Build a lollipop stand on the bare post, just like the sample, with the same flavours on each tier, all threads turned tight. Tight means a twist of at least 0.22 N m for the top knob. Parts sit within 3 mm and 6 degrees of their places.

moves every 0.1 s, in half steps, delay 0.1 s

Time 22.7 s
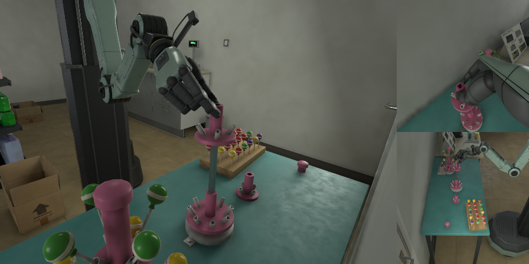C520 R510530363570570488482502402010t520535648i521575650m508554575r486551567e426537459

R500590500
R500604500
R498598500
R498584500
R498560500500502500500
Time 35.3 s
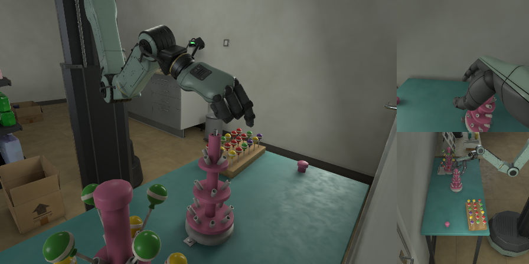C520 R530541386549586517556484419036t520518648i520594650m508552590r486548580e431535456

R561564565491482518500
R553560559495484516500
R538542542497490512500
R521524525500494506500
R507510510500498502500
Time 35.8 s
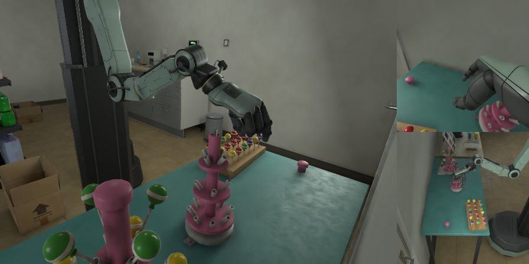C520 R542554399535592518568489427036t520518648i520594650m508552590r486548580e435535459

R502502504
R502500502500500500500
hold
hold
hold
B501500500
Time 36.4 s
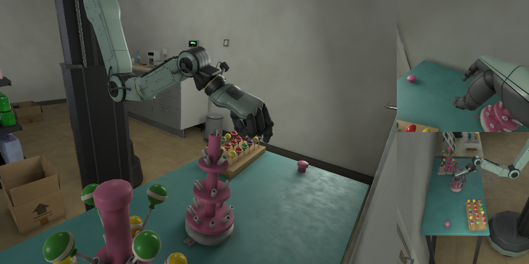C520 R542555400534592518568489427036t520518648i520594650m508552590r486548580e435535459

B509500500
B521500500
B529500500
B528500500
B518500500
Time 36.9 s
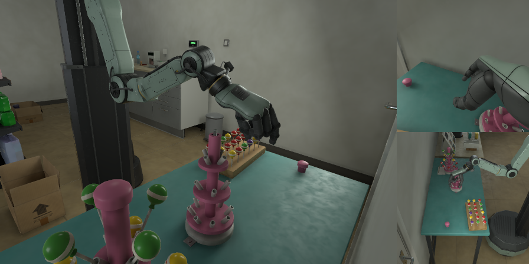C520 R548555392535592518568489427036t520518648i520594650m508552590r486548580e441535450

hold
hold
hold
hold
hold
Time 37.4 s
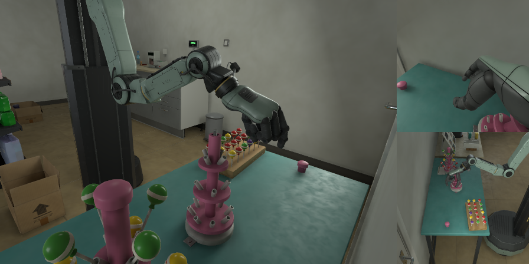C520 R549554391535592518568489427036t520518648i520594650m508552590r486548580e442535449

hold
hold
hold
R500504500
R502522498e500518500
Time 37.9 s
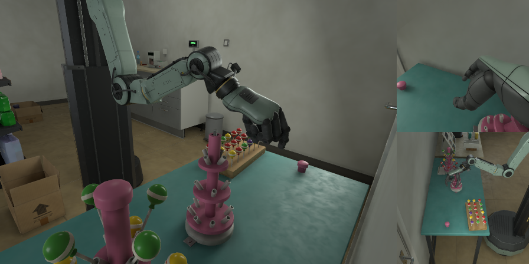C520 R549555390535592518568489427036t520518648i520594650m508552590r486548580e442535449

R500538498e500536500
R500544500e498544500
R500542502e500542500
R500536502e500540500
R500522500e502530498
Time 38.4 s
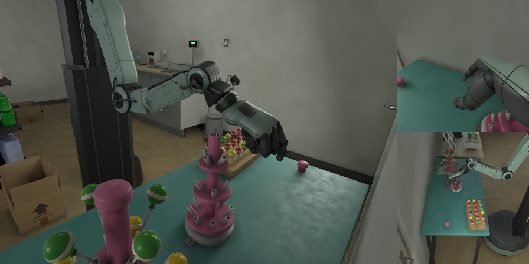C520 R549566390534592518568489427036t520518648i520594650m508552590r486548580e442546449

hold
hold
R498500500
hold
hold
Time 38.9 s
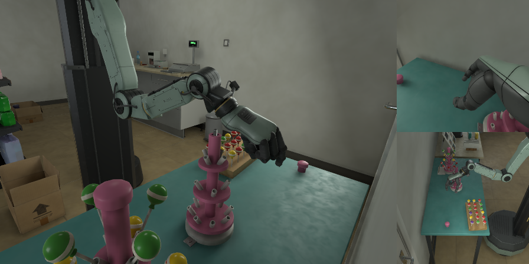C520 R549567390534592518568489427036t520518648i520594650m508552590r486548580e442547449

R523504519498494504500
R550508543494488508500
R573510562489484511500
R588512577487480513500
R594514583487476513500
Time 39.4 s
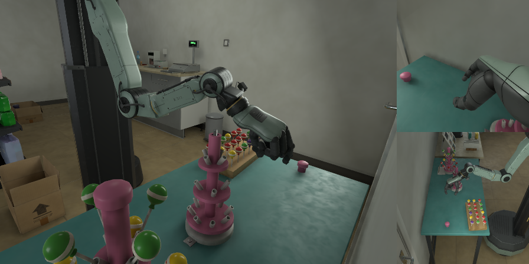C520 R561569400526595516575490435036t520518648i520594650m508552590r486548580e452544450

R594516583487476513500
R594516581487478513500
R594520581487478513500
R590526581487478513500
R584530575487478511500
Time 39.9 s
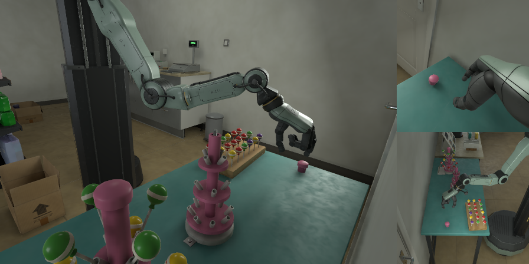C520 R587575423509599508589495455036t520518648i520594650m508552590r486548580e474534453

R569534562489482509500
R552538547492486508500
R529534528496490504500
R512526509498494502500
R502516500498496500500
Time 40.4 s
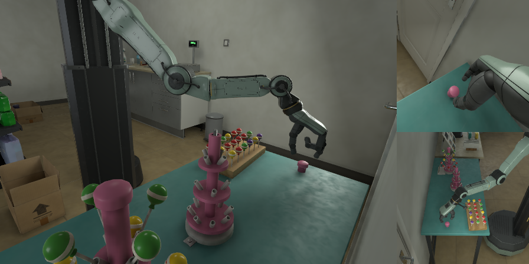C520 R601584436500600501595500468036t520518648i520594650m508552590r486548580e487524456

R500506500
hold
R500500500
hold
hold
R500516498t500503500i500497500
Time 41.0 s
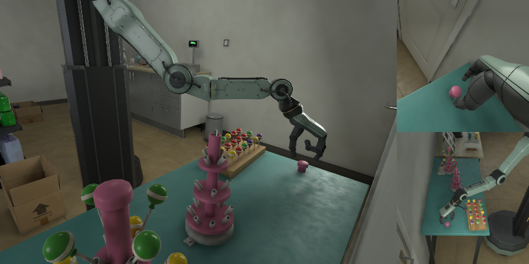C520 R601586436500600500595500469036t520518648i520594650m508552590r486548580e486524456

R498532498500502500500t500505500i500495500
R500536498
R500530500t500504500i500495500
R500516500t500503500i500495500
Rt500503500
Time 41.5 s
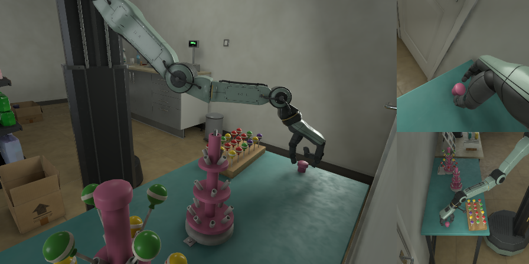C520 R601594436500600500595500469028t520524648i520589650m508552589r486548580e487523456

Rt500503500i500496500
Rt500503500i500496500
Rt500504500i500495500
Ri500495500
Rt499504500i500495500
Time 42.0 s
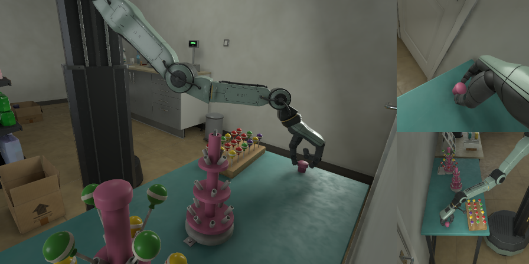C520 R601594436500600500595500469020t520528649i520582650m508552589r486548580e487523456

R500496500t499500500i500499500
R498472500t500505499i500495499m500500499r500500499
R494448496t501510498i501490497m500500496r500500496
R477438483500496500500t502513498i502488497
R456442468m500500496r500500496
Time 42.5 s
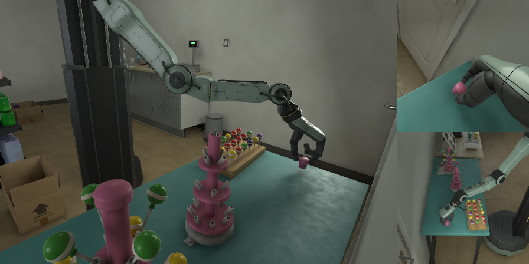C520 R600586435500600500595499469018t519529648i520580650m508553587r486548577e484526456

R438450453502496502500t502513497i502488497m500500496r500500497
R421460440502494502500t501513497m500500496r500500497
R406472431500492502500m500500496r500501497
R400480426500492502500m500500496r500501497
R400484424502494502500
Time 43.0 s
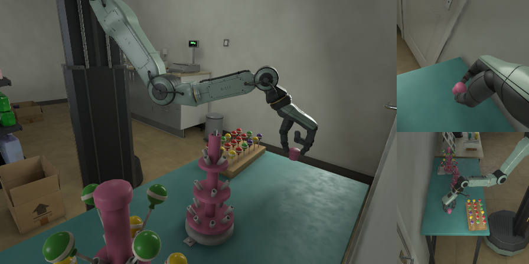C520 R579574420501600499597499475017t520530649i521580650m508553581r486549572e468537450

R402488427502494502500m500500497r500501497
R404490427500494502500
R408492431500494502500m500501498r500501497
R423492442500494502500
R448492461
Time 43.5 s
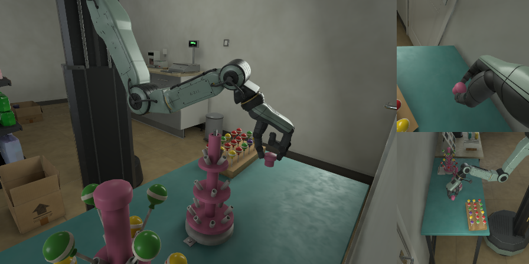C520 R553571400501600500598499480017t520530649i521580650m508553577r486550568e453543445

R471496478
R487500489
R496500496
hold
hold
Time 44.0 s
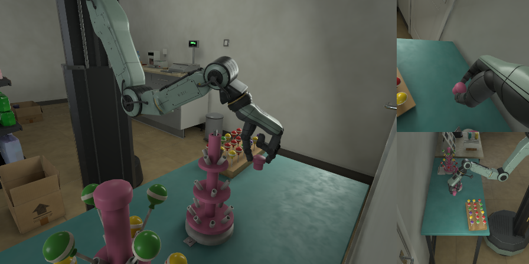C520 R548570396500600500598500481017t520530649i521580650m508554577r486551568e452543444

hold
R500492500e502492498
R500478500e502478498
R500464500e502464498
R498452500e502458498
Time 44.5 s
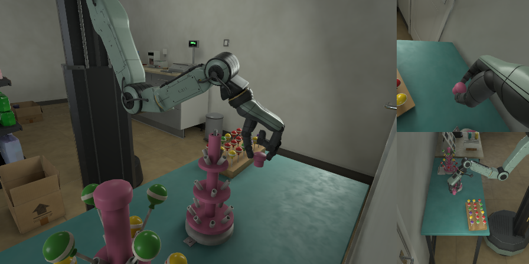C520 R548565396500600500598500481017t520530649i521580650m508554577r486551568e452539444

R498450500e502458498
R500454500t502512497i501488497m500501499r500501500e502458498
R500458500e502458498
R500462500e500460500
R500462500e500460500
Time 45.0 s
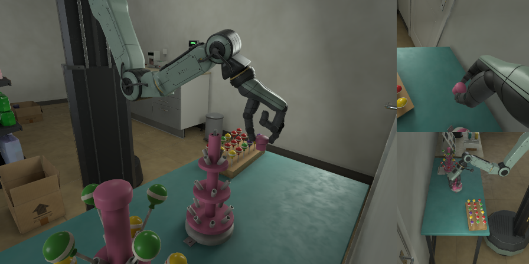C520 R548552396500600500598500481018t520530648i520580650m508555576r486551567e452527444

R500462500e500460500
R500464500e500460500
R500476502e498464502
R500490502
hold
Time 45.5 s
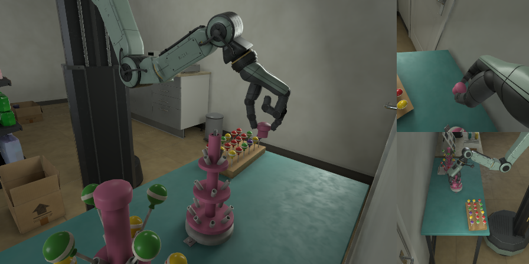C520 R548545396500600500598500481018t520530648i520580650m508555576r486552567e452518444

hold
R500498498
hold
R496496496500498500500
R481484483
R462472466500496500500
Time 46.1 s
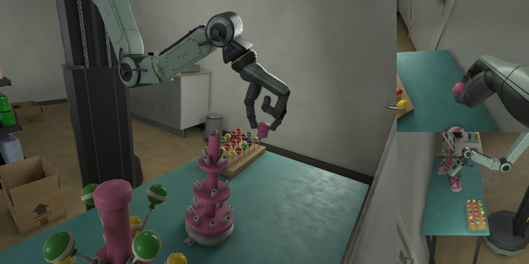C520 R547544395500600500598500482018t520530648i520580650m508555576r486552567e451518443

R443460447502494500500
R431450434502492500500
R426446430500492502500
R424448428500492502500
R426454430500492502500
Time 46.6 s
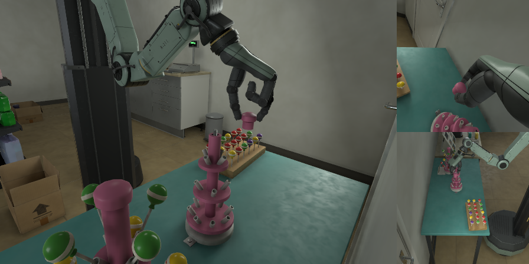C520 R529532379500600500599500488018t520530648i520580650m508555576r486552567e448516433

R430460432500492502500
R437474440502492502500
R450490453
R471504472500498502500
R489510489
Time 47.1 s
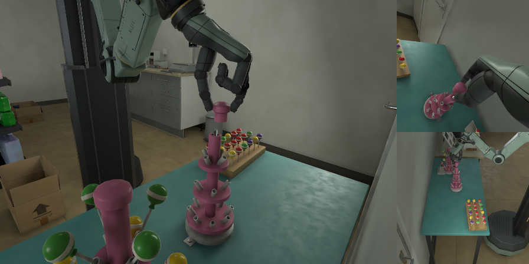C520 R513525363500600500600500494018t520530648i520580650m508555576r486552567e444512423

R496508498500498500500
hold
R500500498
hold
R500500500
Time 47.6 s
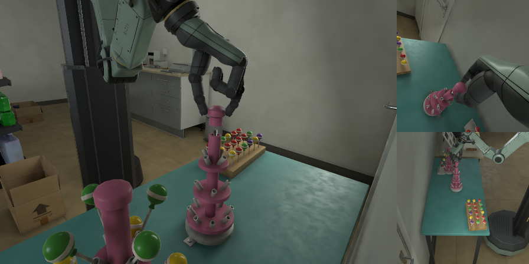C520 R512527362500600501600500495018t520530648i520580650m508555576r486552567e444512423

hold
hold
R500504500
R500510500500500502500
R500512502
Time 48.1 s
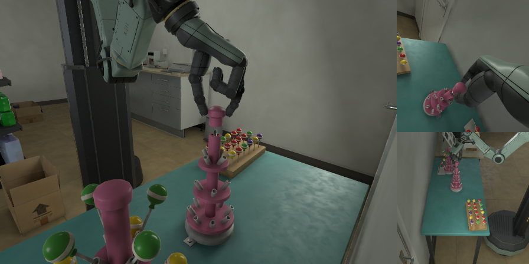C520 R512527362500600500600500495018t520530648i520580650m508555576r486552567e444513423

R500510502
R500510502
R500510502498500502500
R500512500
R500512500500500500500
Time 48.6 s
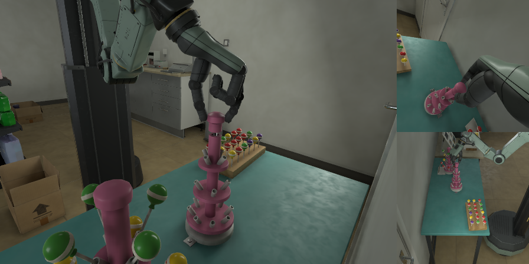C520 R512530363498600500600502495018t520530648i520580650m508555576r486552567e443513424

R498510500
hold
R500500500
hold
hold
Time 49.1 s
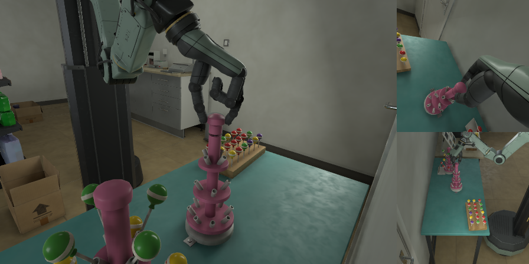C520 R512531363499600500600501495018t520530648i520580650m508555576r486552567e443513424

hold
hold
hold
R498500500500528500500
R498500500500556500500
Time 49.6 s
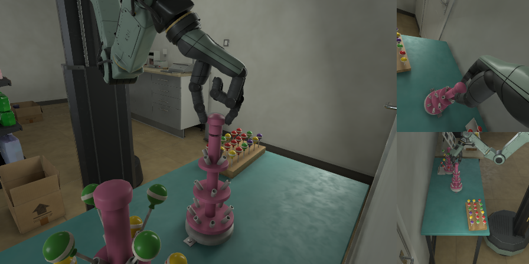C520 R512531363499600500599501486018t520530648i520580650m508555576r486552567e443515426

R498502500500570500500
R498502500500576500500
R500502500500578502500
R500502500500580502500
R498502502498580502500
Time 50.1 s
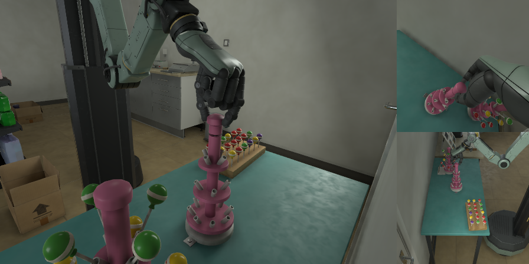C520 R512531362499600502565502424018t520530648i520580650m508555576r486552567e443519438

R498502502498578502500
R498502500500578502500
R500502500500570502500
R500502502500558502500
R500502502500538502500
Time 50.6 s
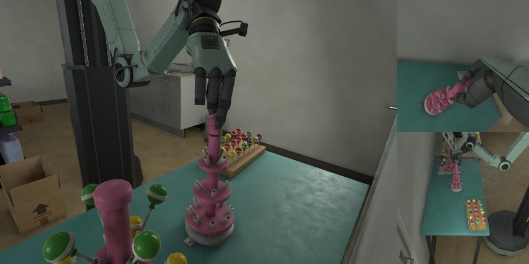C520 R511531363500600501503501400018t520530648i520580650m508555576r486552567e450518440

R500502500500516502500
hold
R500502500502502500500
hold
hold
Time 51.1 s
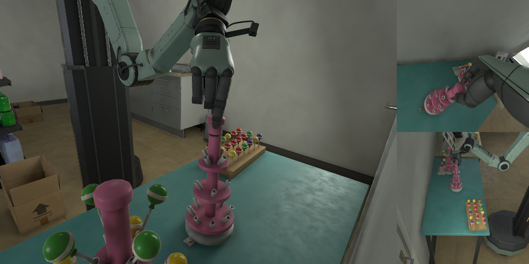C520 R511531363500600501494501400018t520530648i520580650m508555576r486552567e452517440

R500502504498498500500t501508499i501492499
R502502504t500502500i500498500
R502502504t500499500i500500499
R500502502500500500500i500500499
R500502502t500498500
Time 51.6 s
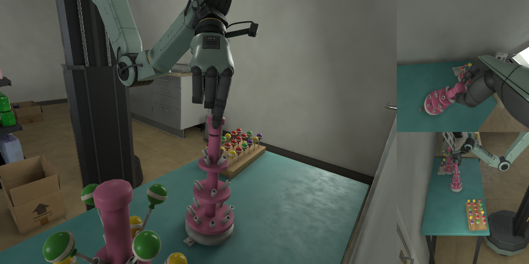C520 R511531363500600500495500400020t520529648i520583650m508555576r486552567e451517441

Rt500498500i500500501
R493500510500496500500t500496500i500503500
R485500517500492500500t500494500i500507500m500499505r500498504
R477500527500490500500i500506499m500498509r500499506
R474500533500490500500i500503499m500498509r500499506
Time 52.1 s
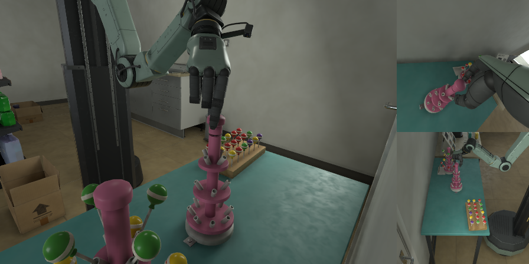C520 R508531366500600500500500400030t519524648i519593650m508553580r486550571e448520444

R484500541500490500500i500499500m500499508r500499507
R499500546500490500500i500496500m500500505r500499506
R522502539502490500500i501492500r500499505
R541502528502488500500i502489500m500500502
R558502505502486500500i502488500m500500501
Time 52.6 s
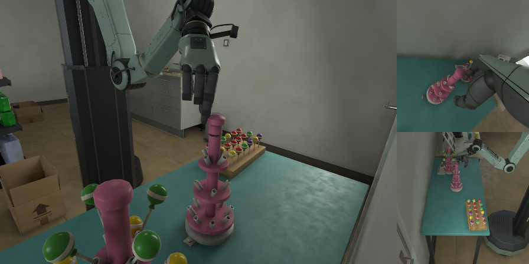C520 R506531376500600500506500400030t520522648i519591650m508552589r486549579e444522449

R567502482500482500500i502495500
R538506460500484500500i500504501
R501504448502488500500i500506501
R468498456502490498500i499505500
R450496469500492498500i498508501
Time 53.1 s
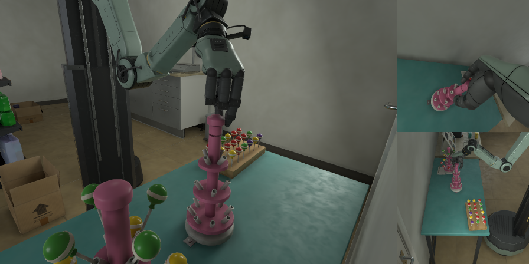C520 R515532368500600501520501402028t520522648i523588650m508552589r486549580e448520444

R440498493498494500500i498504500
R449500519498492500500i498496500
R472500539500490500500i498494499
R498500546500490500500i499492499
R524502539500490500500i501491499
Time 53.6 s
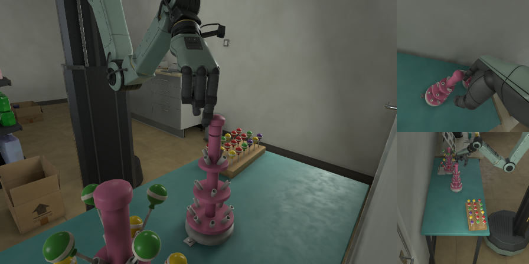C520 R503532372500600499527499404033t519522648i518597650m508552589r486549580e439523449

R545502528502488500500i501490499
R560502507502486500500i500495500
R553504479500486502500i499503501
R526504457502488500500i499506501
R497500448502490498500i499507501
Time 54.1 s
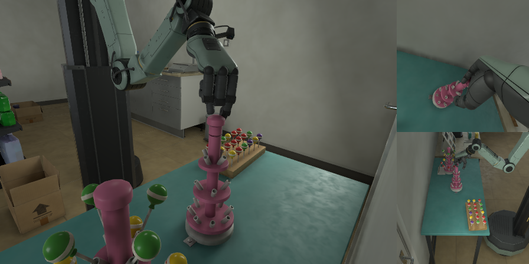C520 R514532372499600500537500407025t520522648i520582649m508552589r486549580e444521446

R468498454500492498500i498509501
R448498465498492500500i497510501
R440502491500492500500i497501500
R451502515500492500500i498496500
R474500537500492500500i500494500
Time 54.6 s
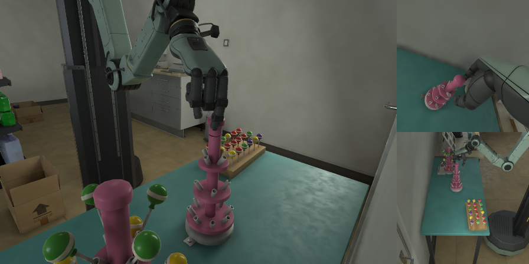C520 R503532367500600500545500411033t520522648i518597650m508552589r486549580e438523445

R498500546500492500500i500493499
R524502541500490502500i501490499
R548502533502486500500i501490499
R562502509502484500500i500498500
R549504479502486502500i499504501
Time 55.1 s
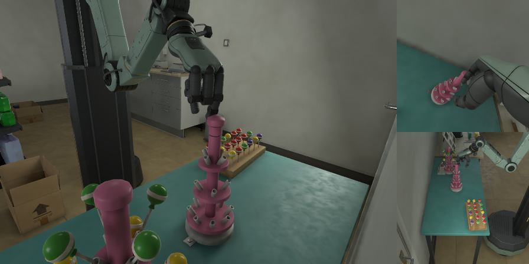C520 R508532376500600500553500415026t520522648i520582649m508552589r486549580e438523448

R524504455502488500500i499506501
R495500446500490498500i499507501
R469498452500492498500i498509501
R452500459500494500500i497506500
R470502464500494500500
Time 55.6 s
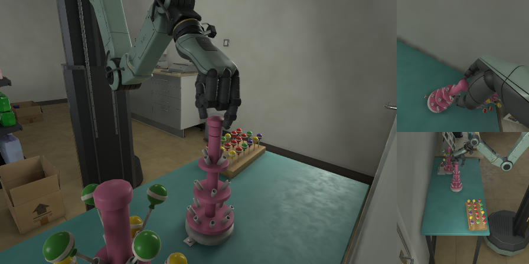C520 R508532365500600500561500421032t520522648i519596650m508552589r486549580e440521441

R498502470500492500500i499495499
R525498489498490500500i500497500
R536500510498492500500i501497500
R523500513500496500500
hold
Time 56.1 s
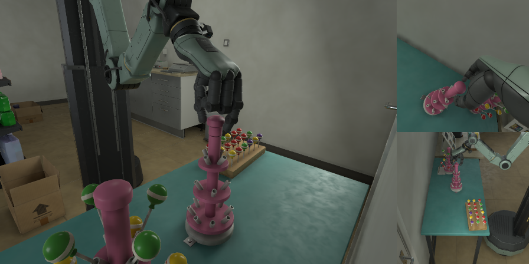C520 R512532363500600500567500426030t520522648i519591650m508552589r486549580e442520439

R498498500500500500500
hold
R500500500
R490500501500496500500
R476500503500490500500
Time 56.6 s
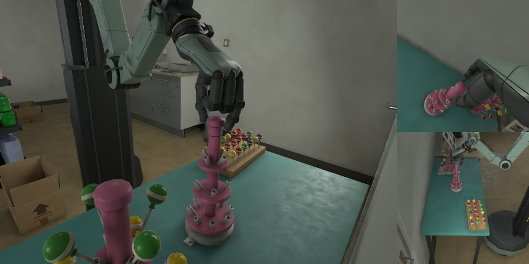C520 R511532363500600500568500427030t520522648i520590650m508552589r486549580e441520439

R464500504500490500500
R458500506500490500500
R459502518500488500500
R466502532500488500500i501494500
R486502543502488502500i502491500
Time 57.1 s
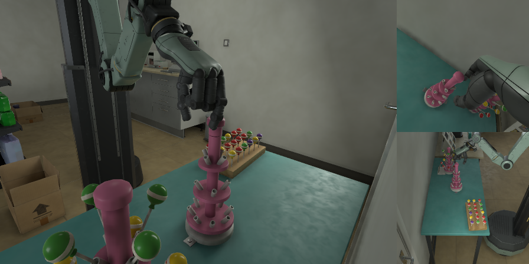C520 R500532365501600499575499434034t519522648i518598650m508552589r486549580e435523443

R509502551502488502500i502488499
R538502542502486500500i502491499
R555502523502484500500
R551504491502486502500i500504501
R534504464502488500500i499506501
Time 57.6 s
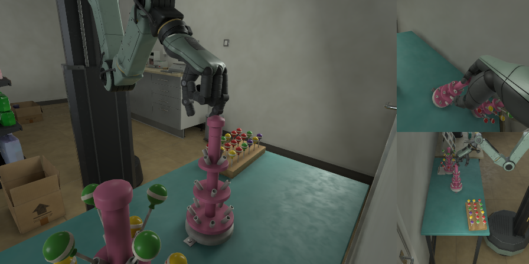C520 R508532373499600500582500442025t520522648i521582649m508552589r486549580e437522443

R507502448500488498500i499508501
R483500445500490500500i498510501
R460502456500492500500i497506501
R449502477500492500500i498498500
R452502505500492500500i499494500
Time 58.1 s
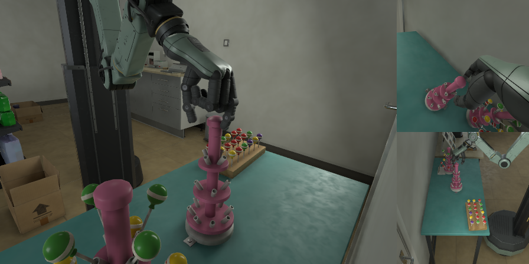C520 R503532362500600500587500451033t520522648i519598650m508552589r486549580e437520436

R466500532500490500500i500492500
R488500545500488502500i501490500
R513502551502486502500i501490499
R542504544502484500500i501495499
R553504519500486502500i500503500
